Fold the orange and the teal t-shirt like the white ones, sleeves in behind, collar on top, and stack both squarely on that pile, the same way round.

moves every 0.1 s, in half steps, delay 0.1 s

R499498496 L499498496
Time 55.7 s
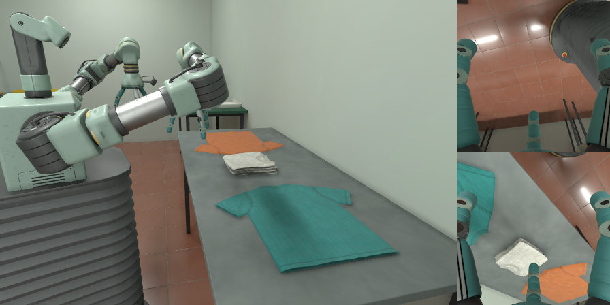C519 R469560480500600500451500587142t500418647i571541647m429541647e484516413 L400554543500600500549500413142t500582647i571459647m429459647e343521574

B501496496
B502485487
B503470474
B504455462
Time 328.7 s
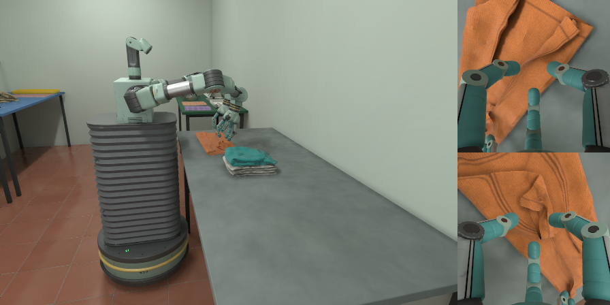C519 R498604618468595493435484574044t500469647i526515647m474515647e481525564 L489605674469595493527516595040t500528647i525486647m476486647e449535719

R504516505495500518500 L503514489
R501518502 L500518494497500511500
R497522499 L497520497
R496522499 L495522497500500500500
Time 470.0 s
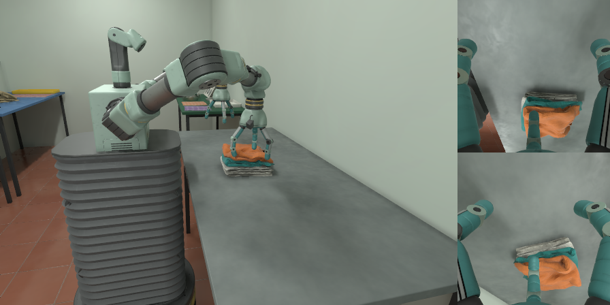C519 R520577472500600500427500568109t500437646i554532647m446531647e483505414 L492574603500600500574500567142t500582647i571459647m429459646e432516641

hold
hold
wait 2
R493498523499494498500t500498500i502501500m498501500
R486498547497488499500t500497500i503502500m497502500
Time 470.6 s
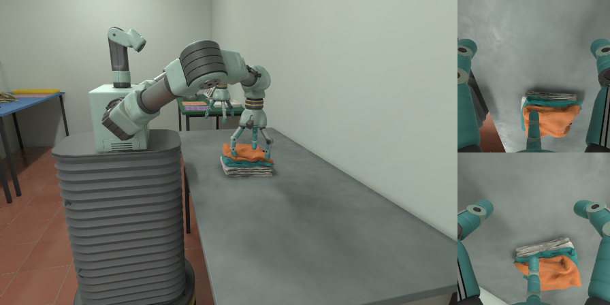C519 R520577472500600500427500568109t500437646i554532647m446531647e483505414 L492574603500600500574500567142t500582647i571459647m429459646e432516641

R481498565496484499500t500496500i504502500m496502500
R478500570496482499500
R480500567496484501500t500497500i503502500m496502500
R480500563496484501500m498501500
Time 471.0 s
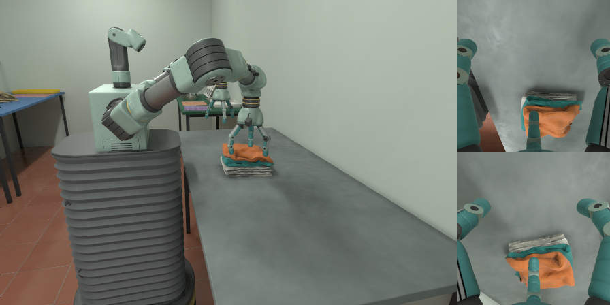C519 R518577481500600498422501563117t500433646i558533647m443533647e486504421 L492574603500600500574500567142t500582647i571459647m429459646e432516641

R481502559496484501500t500496500i504502500m496502500
R482502556497482499500t500497500i503501500m498501500
R484504554497482499500t500496500i504502500m496502500
R484504549497482499500
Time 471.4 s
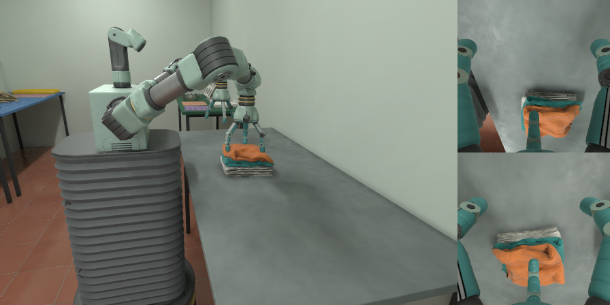C519 R515578491500600495416502555125t500429647i561535647m439535647e489502430 L492574603500600500574500567142t500582647i571459647m429459646e432516641

R485504545496484501500t500496500i504502500m496502500
R488506540496484501500i502501500
R488506535496484499500t500496500i503502500m497502500
R491506530497484499500
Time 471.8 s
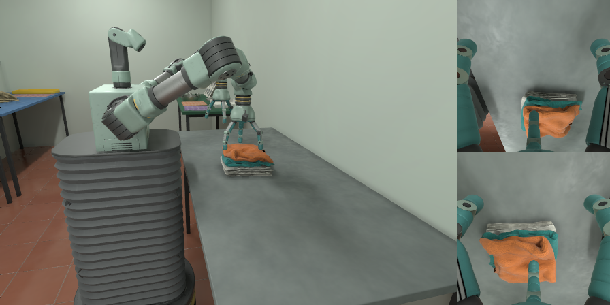C519 R513579499500600493411503546134t500425646i565537647m435537647e492501438 L492574603500600500574500567142t500582647i571459647m429459646e432516641

R491506524497484499500t500496500i504502500m497502500
R492506520498484501500
R494508513496484501500t500496500i503502500m496502500
R496508508496484499500
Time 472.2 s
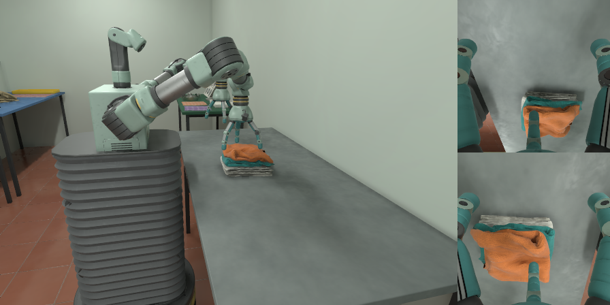C519 R512580504502600492407505538142t500420646i569540647m431540647e493501444 L492574603500600500574500567142t500582647i571459647m429459646e432516641

R497512503497488499500i501501500
R498516501
R497524499500498500500
R499528498
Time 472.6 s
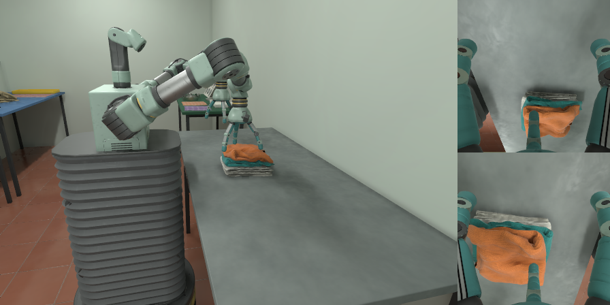C519 R511582506502599490405505530142t500418646i571541646m429541647e494502446 L492574603500600500574500567142t500582647i571459647m429459646e432516641

R497534499
R497534499
R497534497
R497530497e509516508
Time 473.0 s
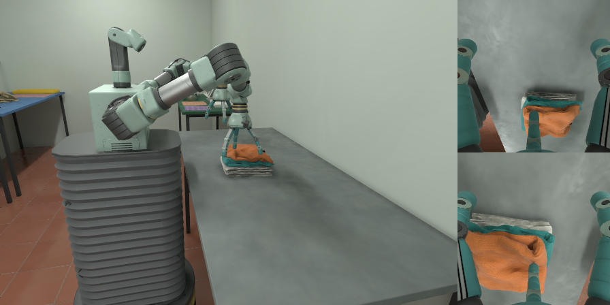C519 R511588506502599490405505530142t500418646i571541646m429541647e496505447 L492574603500600500574500567142t500582647i571459647m429459646e432516641

R499526498
R497522499
R499520498
R497520499
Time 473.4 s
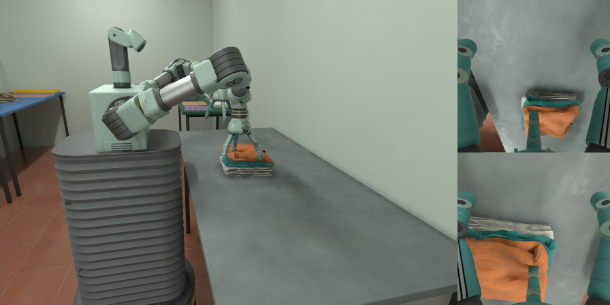C519 R511593506502599490405505530142t500418646i571541646m429541647e497507447 L492574603500600500574500567142t500582647i571459647m429459646e432516641

R499518498
R497518499
R499516498
R497514499m501500500
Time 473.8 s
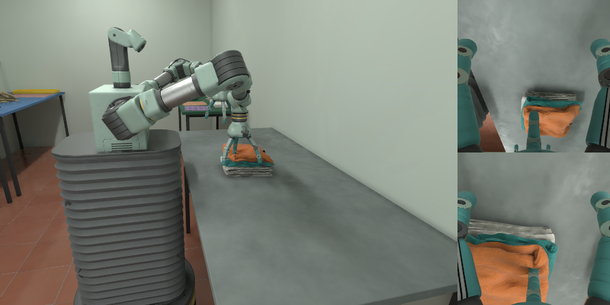C519 R511596506502599490405505530142t500418646i571541646m428541647e498509448 L492574603500600500574500567142t500582647i571459647m429459646e432516641

R497512497
R497512497
hold
hold
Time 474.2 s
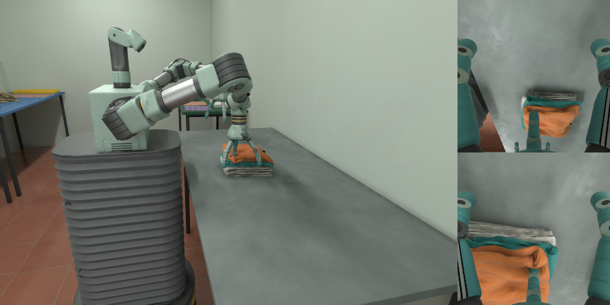C519 R511599506502599490405505530142t500418646i571541646m429541646e499511448 L492574603500600500574500567142t500582647i571459647m429459646e432516641

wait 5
Rm501500501
hold
R499492498
R499484498
R497476499
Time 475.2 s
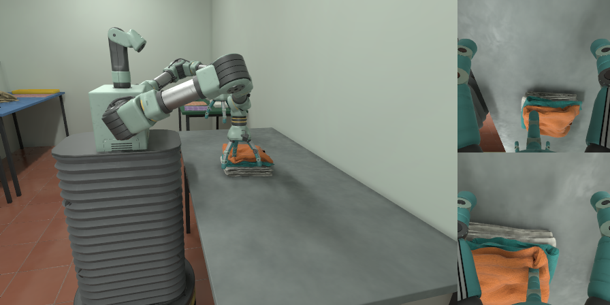C519 R511599505502599490405505530142t500418646i571541646m429541647e499511448 L492574603500600500574500567142t500582647i571459647m429459646e432516641

R497472499m501499500
R497472499
R499470498
R499470498m499500500
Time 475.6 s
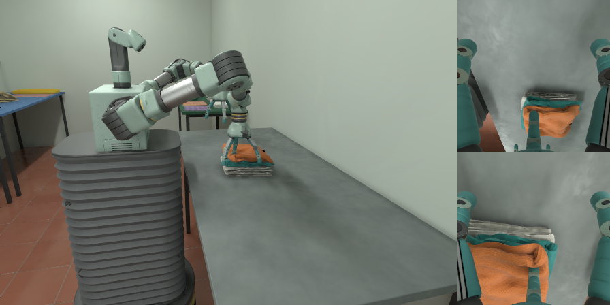C519 R511595506502599490405505530142t500418646i571541646m430541647e498509447 L492574603500600500574500567142t500582647i571459647m429459646e432516641

R499468498
R497468499
R499464496
R498462494
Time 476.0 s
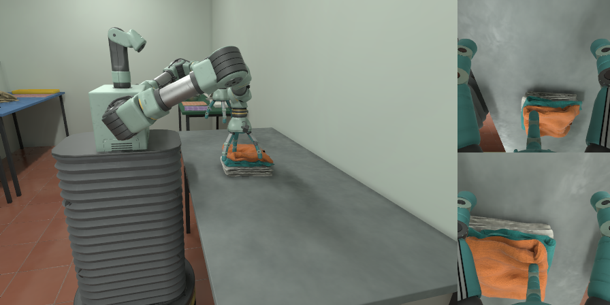C519 R511591506502599490405505530142t500418646i571541646m429541647e496506447 L492574603500600500574500567142t500582647i571459647m429459646e432516641

R500460494
R498460492
R499460492
R499464490
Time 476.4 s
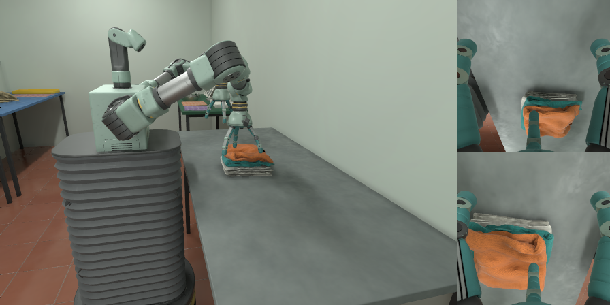C519 R511584505502599490405505530142t500418646i571541646m429541647e494503446 L492574603500600500574500567142t500582647i571459647m429459646e432516641

R501470489
R500478487502502499500
R500482485503504501500
R501486483504506501500
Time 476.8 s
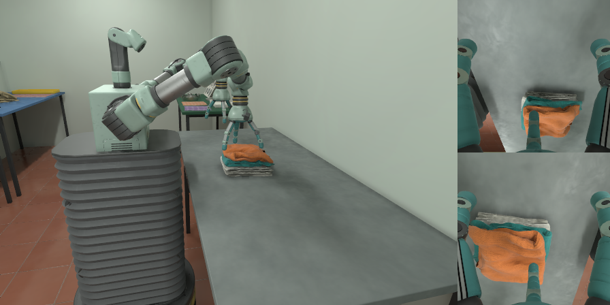C519 R512579503502599490405505530142t500418646i571541646m429541647e492501444 L492574603500600500574500567142t500582647i571459647m429459646e432516641

R502486479504506501500
R502488474504506501500
R501488470504506501500
R500488466504508501500
